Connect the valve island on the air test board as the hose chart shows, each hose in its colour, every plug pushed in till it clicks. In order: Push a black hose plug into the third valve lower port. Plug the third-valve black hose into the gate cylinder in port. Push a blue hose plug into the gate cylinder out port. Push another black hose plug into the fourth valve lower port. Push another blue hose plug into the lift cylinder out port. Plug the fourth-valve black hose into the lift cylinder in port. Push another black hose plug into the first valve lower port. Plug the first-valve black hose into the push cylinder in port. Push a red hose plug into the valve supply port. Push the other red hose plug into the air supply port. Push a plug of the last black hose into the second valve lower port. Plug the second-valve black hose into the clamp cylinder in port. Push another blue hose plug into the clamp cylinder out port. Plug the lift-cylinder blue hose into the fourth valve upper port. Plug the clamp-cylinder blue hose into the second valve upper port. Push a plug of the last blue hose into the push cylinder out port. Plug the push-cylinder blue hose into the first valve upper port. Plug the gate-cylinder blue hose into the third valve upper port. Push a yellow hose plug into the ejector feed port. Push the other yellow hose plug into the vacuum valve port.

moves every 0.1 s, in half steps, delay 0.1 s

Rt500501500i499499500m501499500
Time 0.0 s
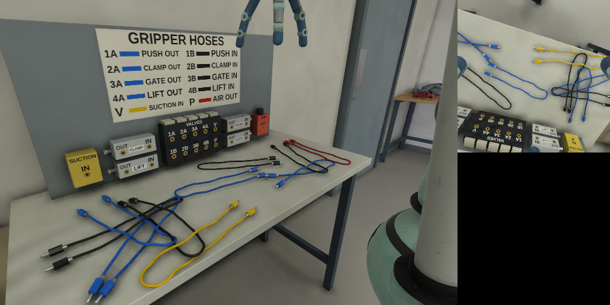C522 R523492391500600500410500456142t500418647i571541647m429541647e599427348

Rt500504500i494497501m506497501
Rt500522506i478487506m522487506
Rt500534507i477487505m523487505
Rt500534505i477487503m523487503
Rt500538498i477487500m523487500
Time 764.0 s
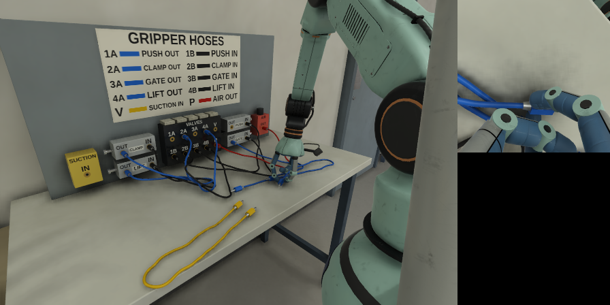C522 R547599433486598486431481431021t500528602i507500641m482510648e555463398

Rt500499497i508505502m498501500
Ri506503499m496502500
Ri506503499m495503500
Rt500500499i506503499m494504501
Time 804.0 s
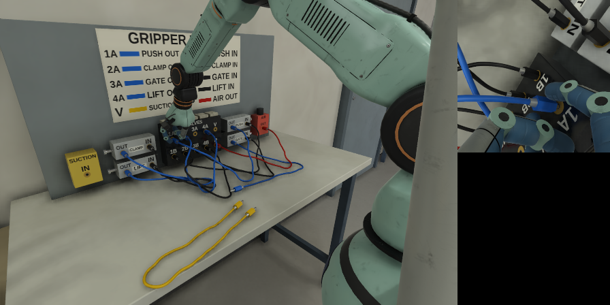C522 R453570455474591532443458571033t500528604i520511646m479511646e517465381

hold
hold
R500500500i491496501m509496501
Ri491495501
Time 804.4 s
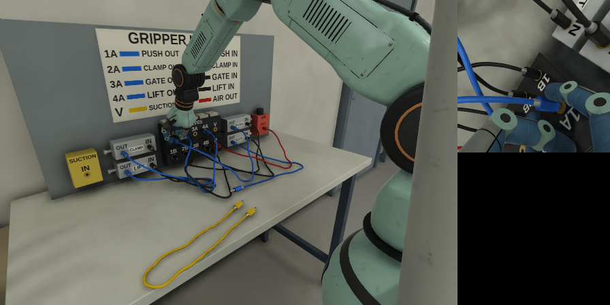C522 R454570455473590533443457570033t500528602i520511647m480511646e518464380

Ri490495499m509495500
Ri491495497m510494498
Ri487493495m511493497
Ri487493495m512494497
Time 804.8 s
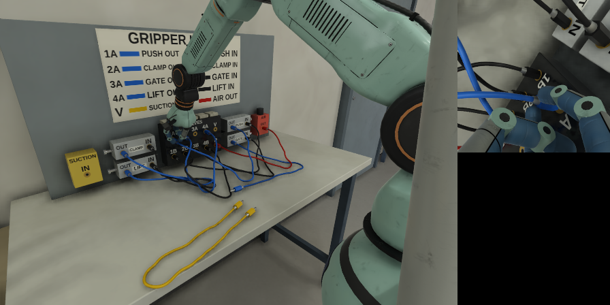C522 R454570455473590533443457570022t500528602i512506648m486507649e518464380

Ri489496496m512495496
Ri491499497m513495495
Ri491500497
hold
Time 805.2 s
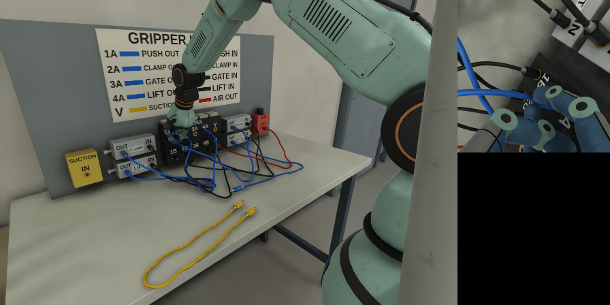C522 R454569455473590534443457570019t500528602i510503648m488505649e518464380

hold
hold
Rt500500498i508505499m491505499
Rt500500499m492505500
Ri508505499m492505499
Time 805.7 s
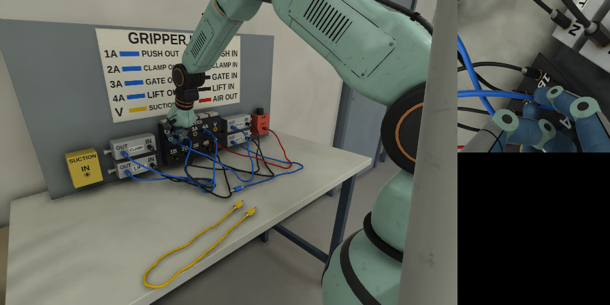C522 R454570455473590533443457570020t500528601i511505647m487504647e518463380

Rt500500501i510505501m489507501
Rt500500501i505503501m496504500
Rt500500501i502502500m499503500
Ri499501500m502501499
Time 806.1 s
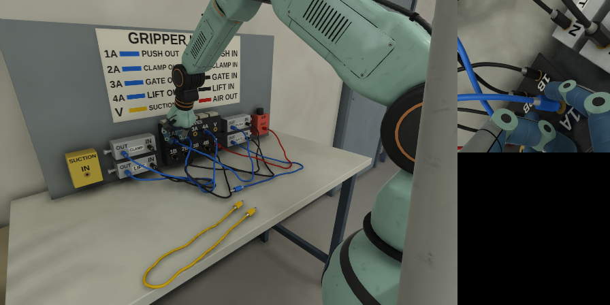C522 R454570455473590533443457570034t500528602i520510647m479511648e518464380

hold
Ri500501500m501500499
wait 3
R506504494503500501500
R511508488504500505500
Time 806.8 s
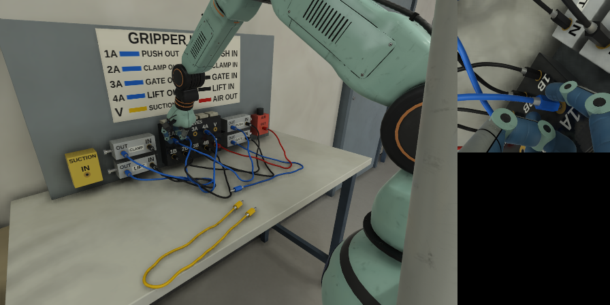C522 R454570455473590534443457570033t500528602i520511647m480511647e518464380

R510506491503500503500
hold
hold
hold
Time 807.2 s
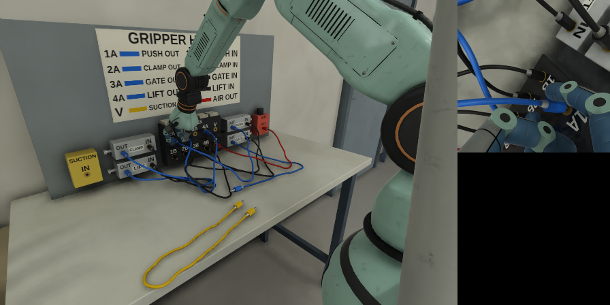C522 R455571453471589535444455569033t500528602i520511647m480511647e519462380

Ri492496499m508496500
Ri490495500m509495500
Ri490495500m510495500
Ri490495498m510495498
Ri493496498
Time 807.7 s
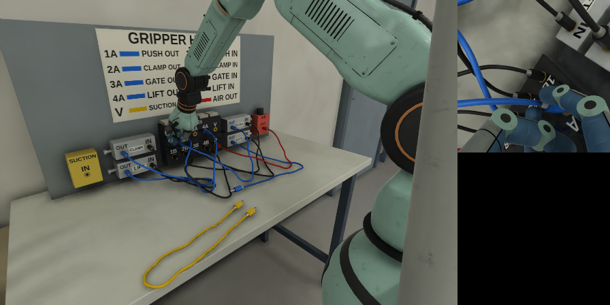C522 R455571453472589535444455569022t500528602i512507647m488507647e519462380

hold
Ri492496497m509496496
Ri489494495m513494494
Ri486493493m515493493
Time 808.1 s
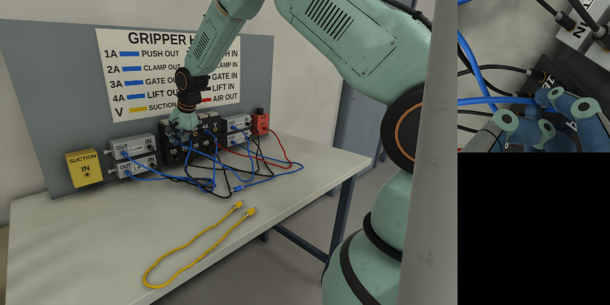C522 R455571453472589535444455569017t500528602i509505647m490505647e519462380

Ri483493490m517493491
Ri481494489m519494489
Ri480496488m520496488
Ri479497488m521497488
Ri478499488m521498488
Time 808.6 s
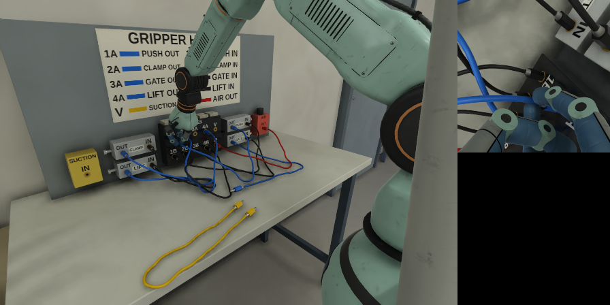C522 R455571454471589535444455569015t500528602i509502647m492503647e519462380

Rt500500498i477500488m522500488
Ri477502488m523501488
R498498501i476502488
R492494507m523501488
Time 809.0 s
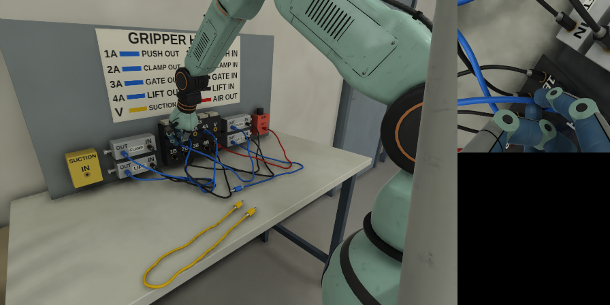C522 R456571453472589535444455569016t500528601i508505647m491505647e519462380

R487492513t500500501
R486492515
R486494515
R483494518
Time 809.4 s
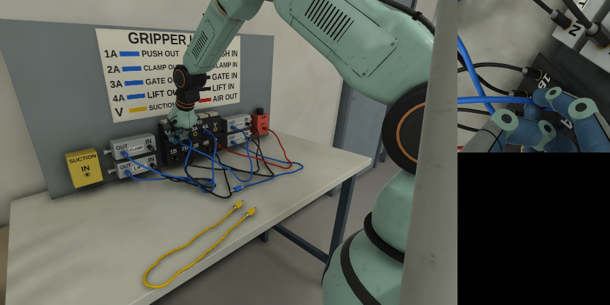C522 R454569455472590535444455570015t500528601i508502647m491503647e518463380

R483496520
R483496525t500500501i497504499m505503499
R483498525t500500499i494508498m509508498
R485502520i493513498m511511498
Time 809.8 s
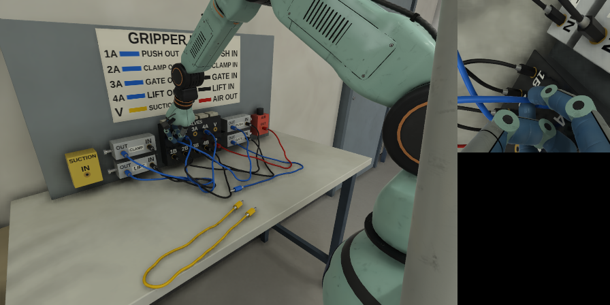C522 R452568457472590535444456570016t500528602i508496645m491496645e517465381

R487504513i494514500m510512500
R486502509i493513501m510512500
R484498509m509512501
R486496509
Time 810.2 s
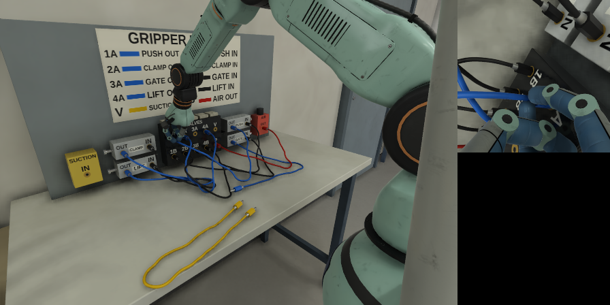C522 R452569458472590535444456570015t500528600i509497644m492497645e517466382

R487496511
hold
hold
R496500501
R506504492
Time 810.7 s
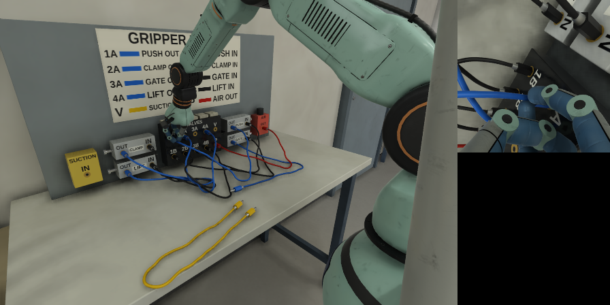C522 R452568458473590534443456570015t500528601i509497645m491496646e517466382

R510508486
R512508486
R507506489i494495497m504497496
Ri491488493m503492495
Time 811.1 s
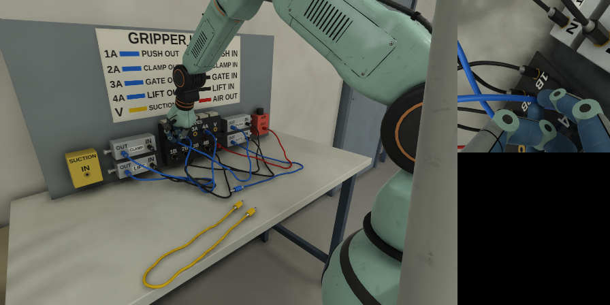C522 R454569455472589535444455569019t500528600i509510648m492509649e518463380

Rt500500501i489482491m503488494
Rt500500502m506486493
Ri491489493m510486491
Rm507496496
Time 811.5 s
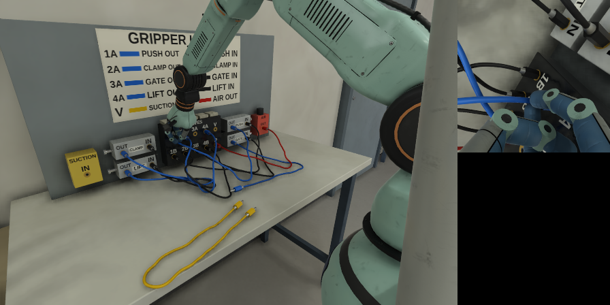C522 R454570455471589536444454569013t500528601i505500645m490503646e518463380

Ri504502499m493508500
Rt500500498i507507500
Ri508507501m491508501
Ri510509502m493506501
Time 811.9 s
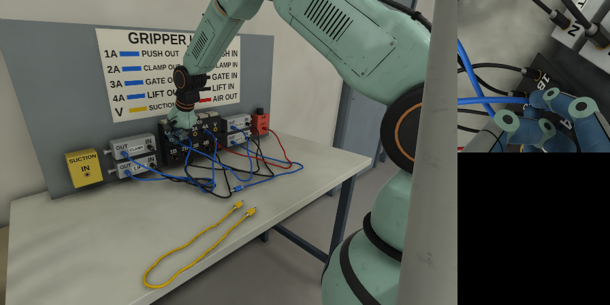C522 R454570454471589535444455569017t500528602i507501644m487506645e518463380

Ri510507503
Rt500500501i507505502
hold
Rt500500501
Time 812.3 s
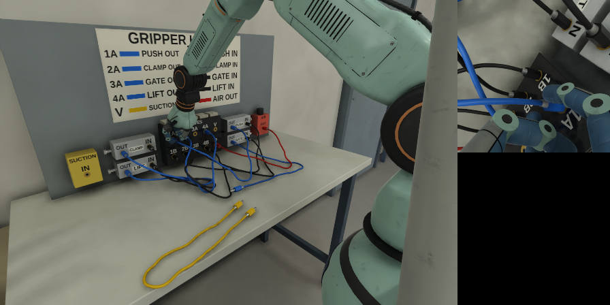C522 R454570454472589535444455569032t500528601i518510647m481511646e519462380

Rt500500501
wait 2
R522486482499496498500
R545470464500486494500
R564464452501468485500
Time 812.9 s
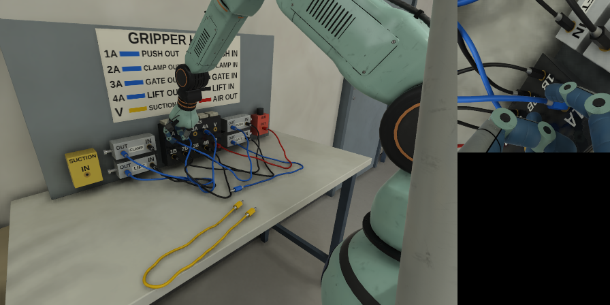C522 R457568452472590534441455568033t500529602i519511647m480512646e520461379

R577470445500450475500
R581478450500440473500
R579486457498436475500
R577494460497434478500
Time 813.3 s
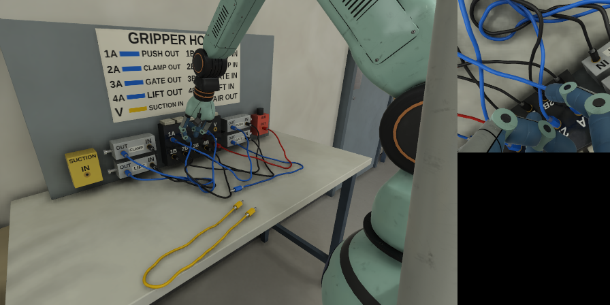C522 R474562440476594525414467539033t500528602i519511647m480512646e529449372

R576498462496434480500
R577500464494434483500
R577502466494434487500
R577514466491436492500
